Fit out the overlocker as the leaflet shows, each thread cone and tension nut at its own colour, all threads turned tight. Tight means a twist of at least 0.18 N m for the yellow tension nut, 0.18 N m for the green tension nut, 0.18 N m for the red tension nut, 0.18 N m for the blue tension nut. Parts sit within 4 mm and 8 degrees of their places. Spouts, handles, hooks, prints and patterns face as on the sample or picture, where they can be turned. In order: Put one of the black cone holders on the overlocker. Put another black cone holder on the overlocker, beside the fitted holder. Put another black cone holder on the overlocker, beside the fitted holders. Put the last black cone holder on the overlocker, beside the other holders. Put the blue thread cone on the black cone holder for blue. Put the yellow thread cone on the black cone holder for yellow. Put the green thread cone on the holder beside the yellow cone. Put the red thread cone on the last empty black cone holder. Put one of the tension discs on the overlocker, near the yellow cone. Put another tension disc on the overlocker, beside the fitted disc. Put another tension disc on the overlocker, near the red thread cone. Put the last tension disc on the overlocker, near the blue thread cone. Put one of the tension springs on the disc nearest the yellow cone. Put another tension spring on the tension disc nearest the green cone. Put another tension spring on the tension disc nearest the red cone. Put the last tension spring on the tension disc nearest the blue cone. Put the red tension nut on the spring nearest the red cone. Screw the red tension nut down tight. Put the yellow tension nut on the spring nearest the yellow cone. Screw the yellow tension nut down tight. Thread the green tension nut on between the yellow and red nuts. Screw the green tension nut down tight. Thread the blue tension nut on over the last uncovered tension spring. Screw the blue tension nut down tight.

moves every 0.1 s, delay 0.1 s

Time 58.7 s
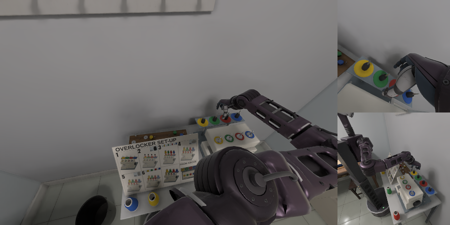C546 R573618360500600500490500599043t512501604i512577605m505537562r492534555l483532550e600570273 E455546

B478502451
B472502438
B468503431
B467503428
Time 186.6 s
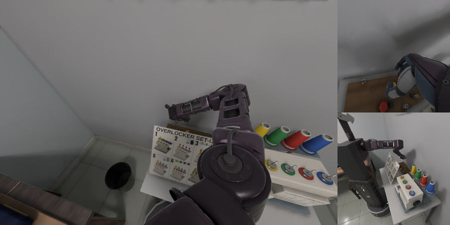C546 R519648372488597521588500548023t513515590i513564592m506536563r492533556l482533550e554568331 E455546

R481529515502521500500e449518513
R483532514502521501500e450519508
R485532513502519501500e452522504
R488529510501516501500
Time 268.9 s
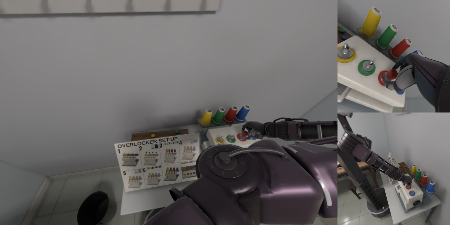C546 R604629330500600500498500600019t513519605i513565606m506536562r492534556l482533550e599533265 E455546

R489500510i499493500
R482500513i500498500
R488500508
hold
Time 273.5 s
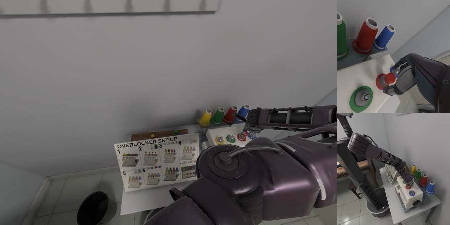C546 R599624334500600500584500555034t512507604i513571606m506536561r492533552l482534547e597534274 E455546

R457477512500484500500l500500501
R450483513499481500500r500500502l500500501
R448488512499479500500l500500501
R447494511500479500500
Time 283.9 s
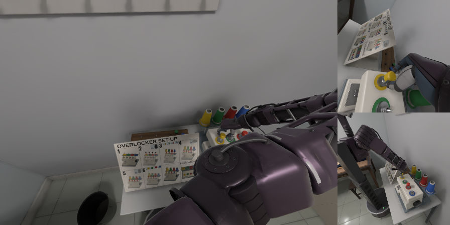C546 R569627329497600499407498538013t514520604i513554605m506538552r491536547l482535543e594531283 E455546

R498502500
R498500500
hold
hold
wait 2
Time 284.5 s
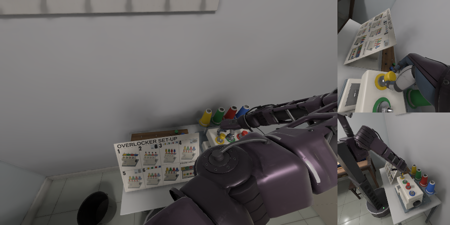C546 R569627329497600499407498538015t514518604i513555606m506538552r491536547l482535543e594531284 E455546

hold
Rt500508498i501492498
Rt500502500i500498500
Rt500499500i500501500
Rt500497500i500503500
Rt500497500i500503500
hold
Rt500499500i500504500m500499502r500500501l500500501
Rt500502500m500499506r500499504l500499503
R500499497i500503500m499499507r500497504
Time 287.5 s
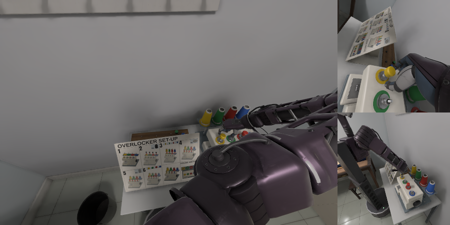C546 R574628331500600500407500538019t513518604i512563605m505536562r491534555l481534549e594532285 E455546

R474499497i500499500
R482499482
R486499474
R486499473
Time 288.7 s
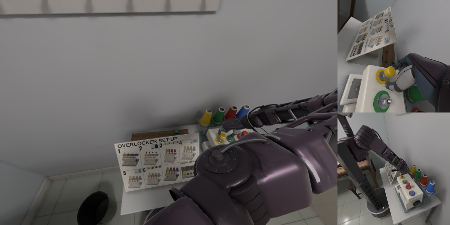C546 R574628331499600499407500537019t513518604i512563606m505536562r491534555l481534549e594532285 E455546

R474500497i500499500
R482499482
R486499474
R487499473t505502500e504497484
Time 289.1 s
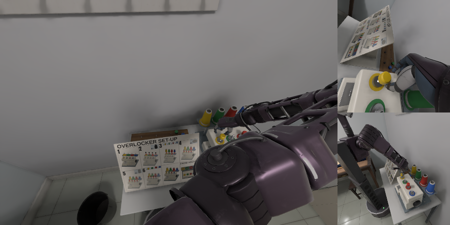C546 R567628330500600500407500538021t506515604i512561605m505536562r491534555l481534549e593530284 E455546

R501499476t509507500
R518499484t508509500
R522500502t502503500
R515501518t499500500
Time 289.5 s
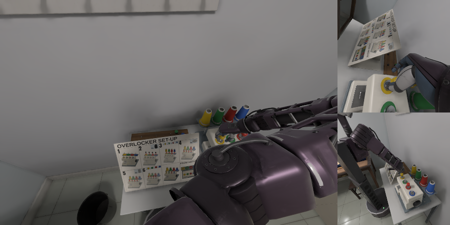C546 R570627323500600500407500538017t515519604i513561605m505536562r491534555l481534549e595530280 E455546

R511501526
R511500527
R496500523i499493499
R478500515
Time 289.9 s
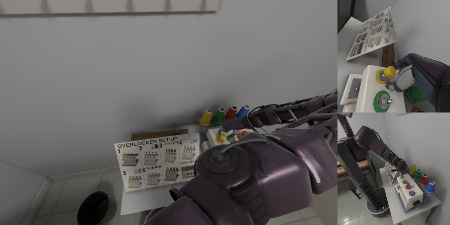C546 R574628331500600499407500537019t513518604i512563606m505536562r491534555l481534549e594532285 E455546

R474500497i500499500
R482499482
R486499474
R487499473
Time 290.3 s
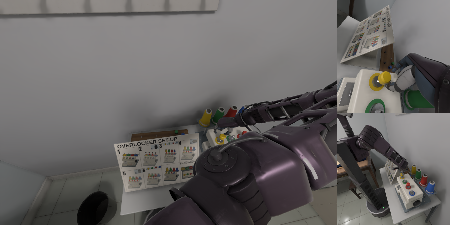C546 R567628330500600500407500538021t506515604i513561605m505536562r491534555l481534549e593530284 E455546

R502499475t508507500
R518499484t507509500
R522500502t502503500e504507494
R514501518t499500500
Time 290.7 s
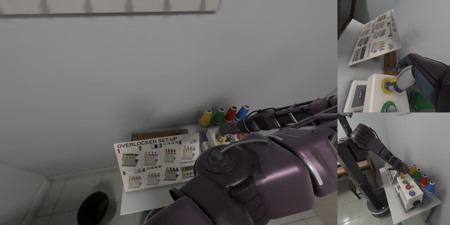C546 R570628323500600500407500538017t514519604i513561605m505536562r491534555l481534549e595530280 E455546

R511501526
R515500525
R513500516i499493499
Ri500494499
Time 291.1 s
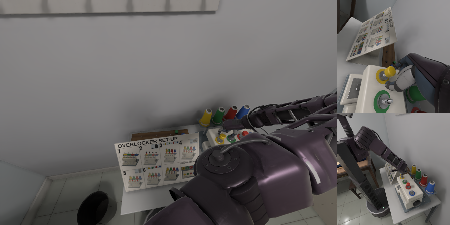C546 R576628331500600499407500537018t512518604i512562605m505536562r491534555l481534549e595533284 E455546

R499499500i500498500
hold
Ri500501500
hold
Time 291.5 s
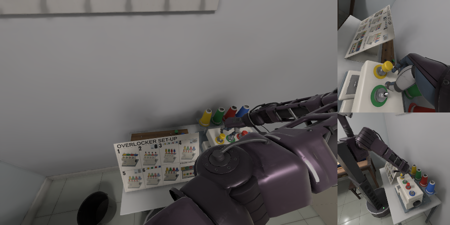C546 R575628332500600500407500537018t512518604i513560605m505536562r491534555l481534549e595533284 E455546

R496500502
R482499507
R470499509
R473499497
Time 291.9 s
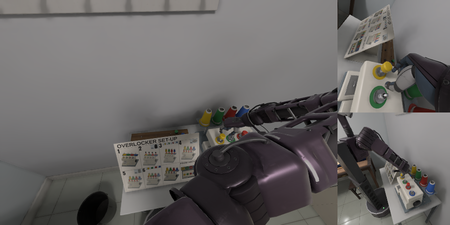C546 R572627333499600500407500537018t512518604i513561605m505536562r491534555l481534549e593532287 E455546

R483499483
R487499474
R487499473t505501500
R502499475500500500500t510506500
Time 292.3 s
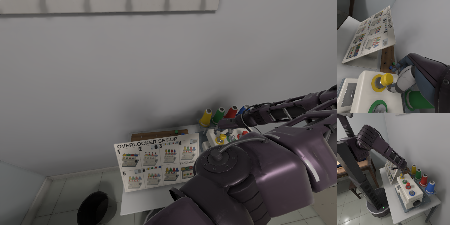C546 R565628328500600500407500537025t505511604i513561605m505536562r491534555l481534549e593529282 E455546

R518499484t509510500
R522500502t502504500
R515501518t499501500
R512500526t498499500
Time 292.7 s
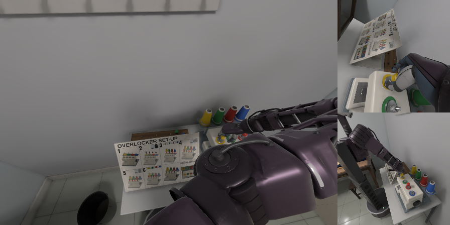C546 R571627325500600500407500537017t515519604i513562605m505536562r491534555l481534549e595530281 E455546

R512500527i499497500
R496500523i499493500e498507513
R477500515i500494500
R474499497i500498500
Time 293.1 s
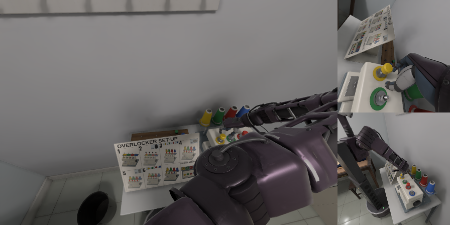C546 R572628333500600500407500537018t513518604i512561606m505536562r491534555l481534549e593532286 E455546

R482499481
R486499474i500501500
R486499473
R501499476t508506500
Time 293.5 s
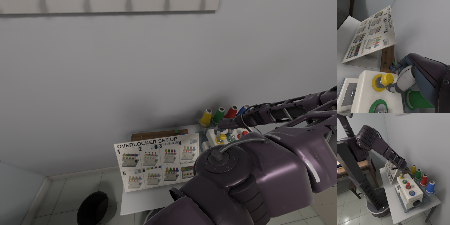C546 R565628326500600500407500537025t508511605i513561606m505536562r491534555l481534549e593530282 E455546

R518499484t507509500
R522500502t502503500
R515501518t499501500
R512501527t498499500
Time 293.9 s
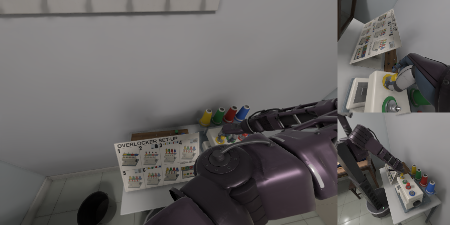C546 R571627325500600500407500537017t514519604i513561606m505536562r491534555l481534549e595530281 E455546

R512500527i499497499
R496500522i499493499
R477500514
R473500497i500499500
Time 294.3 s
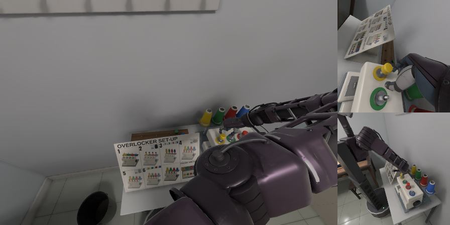C546 R572628333500600500407500537018t513518604i513561605m505536562r491534555l481534549e593532286 E455546

R482499482
R486499475
R487499474t505502500
R502499475t509506500
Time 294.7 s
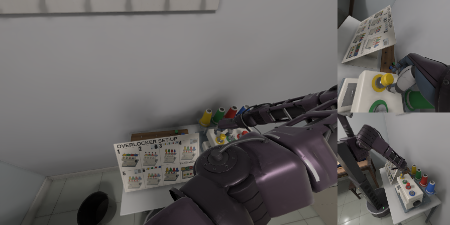C546 R566628328500600500407500537025t506511604i513561605m505536562r491534555l481534549e593529283 E455546

R518499483t508510500e507504481
R522500501t502504500e505507493
R515501518t499501500
R512501526t498499500
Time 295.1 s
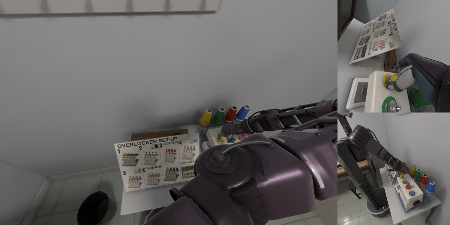C546 R571628324500600500407500537017t514519605i513561605m505536562r491534555l481534549e595531281 E455546

R511500528
R496500523i499493499
R478500515i500494500
R474499497i500499500
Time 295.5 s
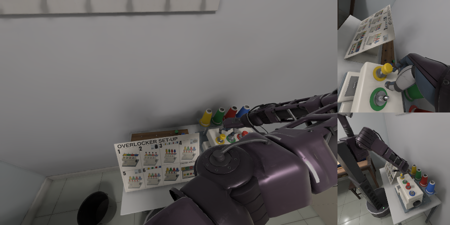C546 R572628333500600500407500537018t513518605i513561605m505536562r491534555l481534549e593533286 E455546

R482499482
R486499474
R487500474
R501499476t508506500
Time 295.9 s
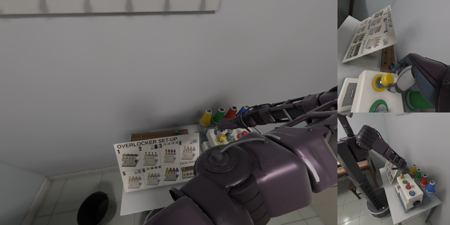C546 R566628328500600500407500537024t506511604i513561605m505536562r491534555l481534549e594530282 E455546

R517499484t507509500
R521500502t502503500
R515501518
R512501526t499499500
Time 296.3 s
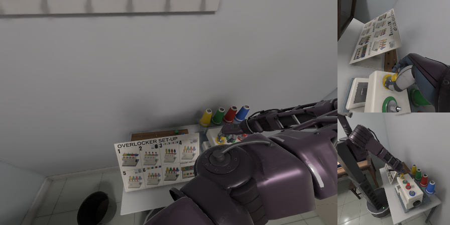C546 R571628326499600500407500537018t514519605i514563606m505536562r491534555l481534549e595531281 E455546

R512500527t499499500
R496500523i499493499e498507513
R478500514
R474499497i500499500
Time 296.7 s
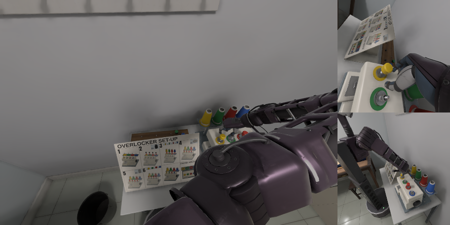C546 R572628333500600500407500537018t513518605i513561605m505536562r491534555l481534549e594533286 E455546

R482499482
R486499474
R487499473
R501499476t508506500
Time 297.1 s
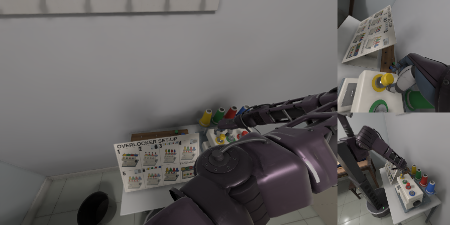C546 R566628328500600500407500537025t506511605i513561605m505536562r491534555l481534549e594530282 E455546

R518500484t507509499
R521500502t502503500
R515500518t500501500
R512500526t498499500
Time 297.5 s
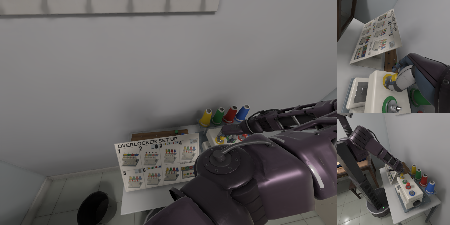C546 R571628325500600500407500537018t514519604i513562605m505536562r491534555l481534549e595531281 E455546

R515500525
R513501516i499493499
R506500506i500494499
Ri500498500
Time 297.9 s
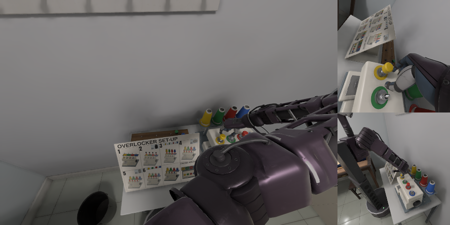C546 R576629332500600500407500537018t513518604i513561605m505536562r491534555l481534549e595533284 E455546

Ri500500501
Ri500501500
hold
R495500501
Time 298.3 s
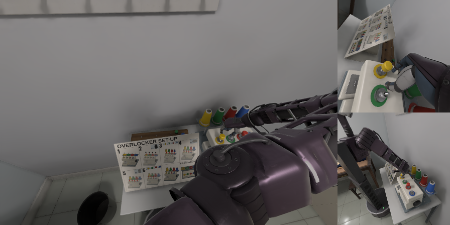C546 R576628332500600500407500537018t512518604i513561605m505536562r491534555l481534549e595533284 E455546

R481499506
R470499508
R473499498
R483500483
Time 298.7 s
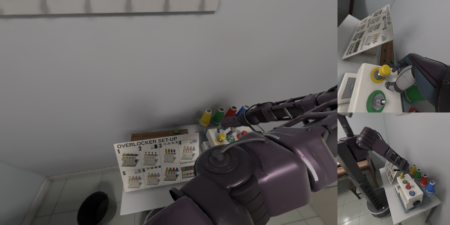C546 R569628334500600500407500537018t512518604i513561605m505536562r491534555l481534549e593532287 E455546

R486499474
R487499473t505501500
R501499475t509506500
R518499484t508509500e506504482
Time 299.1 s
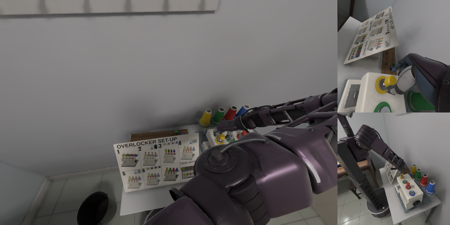C546 R564628326500600500407500537023t510513604i513561605m505536562r491534555l481534549e594530281 E455546

R522500502t502504500
R515500518t499501500
R512500526t498499500
R511500527i499497500
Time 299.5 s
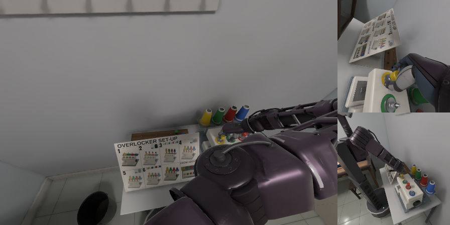C546 R571628327499600500407500537019t514519604i514565606m505536562r491534555l481534549e595532282 E455546

R496501523i499493500
R477500514i500495500
R474499498i500499500
R482499482
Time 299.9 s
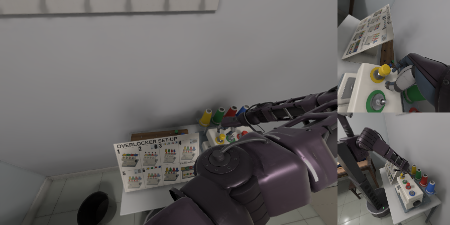C546 R568628333500600500407500537017t513518604i513560605m505536562r491534555l481534549e593532286 E455546

R486499474
R487499473
R501499475t509506501
R517499483t509510500
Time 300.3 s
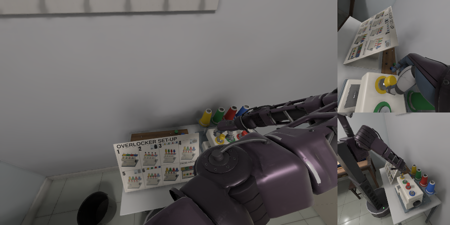C546 R564628326500600500407500537023t510513604i513561605m505536562r491534555l481534549e594530281 E455546

R521500502t503504500
R515501519t499501500
R512501526t498499500e500511514
R512500528
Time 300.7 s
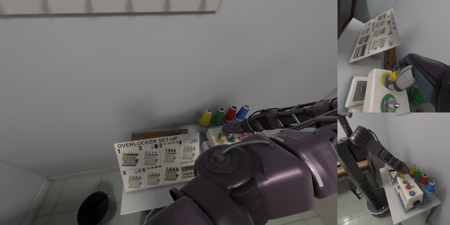C546 R571628327499600499407499537018t514519605i515564606m505536562r491534555l481534549e595532283 E455546

R497501525i497494499
R479501516i499494499
R474499497i500498500
R482498481
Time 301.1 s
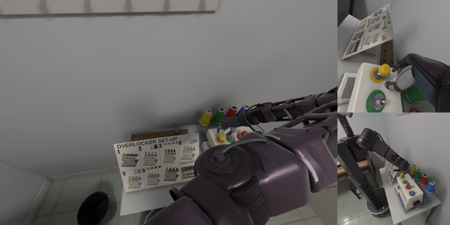C546 R569629334500600500407500537018t513518605i512561605m505536562r491534555l481534549e593533286 E455546

R485499473
R486500473
R502499475t511505501
R517499482t511510500
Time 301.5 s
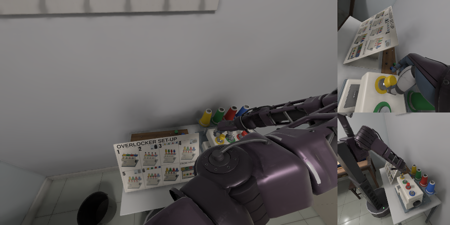C546 R564629325500600500407500537024t508512605i513560605m505536562r491534555l481534549e594530281 E455546

R521499501t504505500
R514500519t500501500
R512501527t498499500
R513500529i499500500
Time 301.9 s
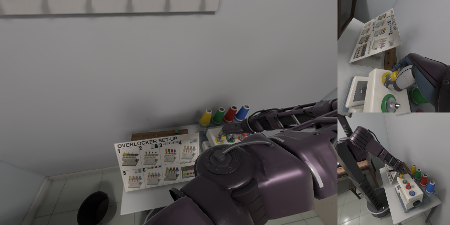C546 R571628327499600500407499537018t515519605i514564606m505536562r491534555l481534549e595532283 E455546

R498501525i499494499
R478500515i499494499
R473499497i499498500
R482498482e503497489
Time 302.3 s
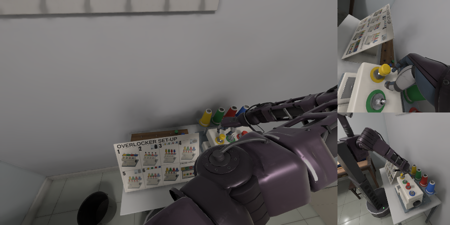C546 R569629334500600500407500537017t513518605i513560605m505536562r491534555l481534549e593533287 E455546

R486499474i500501500e504496484
R487500473
R502499473t513502501
R517498480t515509501
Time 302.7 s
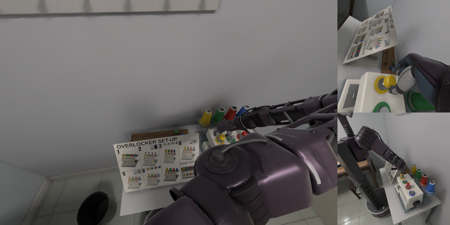C546 R564629326500600500407500537025t505511604i512561605m505536562r491534555l481534549e594531280 E455546

R521499500
R514501519t500502500
R512501528t498500500
R513500526t497499500
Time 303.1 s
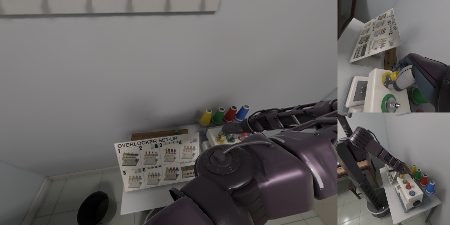C546 R572628328499600500407500537020t514519605i514567606m505536562r491534555l481534549e596533283 E455546

R501501510i499493500
R484501493i500495500
R480500489i500498500
hold
